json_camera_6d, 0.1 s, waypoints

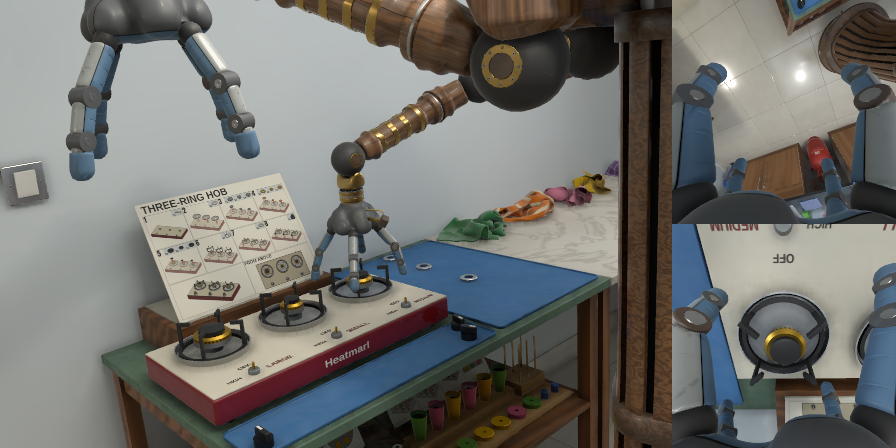R 57 118 1663, 10 96 25, -99 7 12, 195, tips 0 -108 179, 139 0 163, 0 109 179, -142 0 160. L -182 -86 719, 10 96 25, 51 -27 82, 195, tips 0 110 179, 110 0 179, 0 -110 179, -110 0 179. Base. Camera 661, -10 -96 -25
{"right": {"position": [0.057, 0.118, 1.663], "rotation": [-0.099, 0.257, -0.961, -0.990, 0.071, 0.121], "gripper": 0.195, "thumb": [0.000, -0.108, 0.179], "index": [0.139, 0.000, 0.163], "middle": [0.000, 0.109, 0.179], "ring": [-0.142, 0.000, 0.160]}, "left": {"position": [-0.182, -0.086, 0.719], "rotation": [-0.856, -0.049, 0.515, 0.508, -0.265, 0.819], "gripper": 0.195, "thumb": [0.000, 0.110, 0.179], "index": [0.110, 0.000, 0.179], "middle": [0.000, -0.110, 0.179], "ring": [-0.110, 0.000, 0.179]}, "base": [0.000, 0.000, 0.000]}

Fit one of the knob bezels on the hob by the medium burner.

{"right": {"position": [0.057, 0.118, 1.663], "rotation": [-0.096, 0.261, -0.961, -0.990, 0.070, 0.118], "gripper": 0.195, "thumb": [0.000, -0.110, 0.179], "index": [0.146, 0.000, 0.157], "middle": [0.000, 0.109, 0.179], "ring": [-0.145, 0.000, 0.158]}, "left": {"position": [-0.182, -0.087, 0.720], "rotation": [-0.857, -0.046, 0.513, 0.506, -0.263, 0.821], "gripper": 0.195, "thumb": [0.000, 0.110, 0.179], "index": [0.110, 0.000, 0.179], "middle": [0.000, -0.110, 0.179], "ring": [-0.110, 0.000, 0.179]}, "base": [0.000, 0.000, 0.000]}
